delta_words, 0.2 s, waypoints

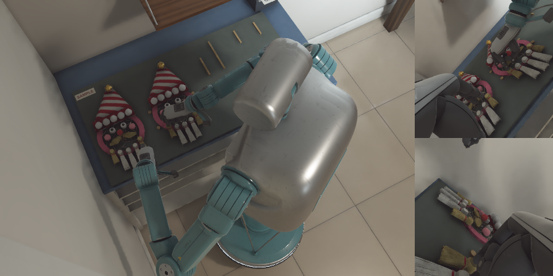R -186 1507 707, -32 95 -4, -94 -33 -11, 0, tips 21 44 80, 17 48 125, 6 43 74. L -225 1391 491, 0 100 0, 29 0 -96, 96, tips 15 12 123, 21 -106 124, 4 -106 125. Base. Camera 1553, -2 92 39, 100 2 0

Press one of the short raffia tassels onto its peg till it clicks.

R right 4 down 15 away 2 tipaway 0t500500500i500501500m500500500 L right 0
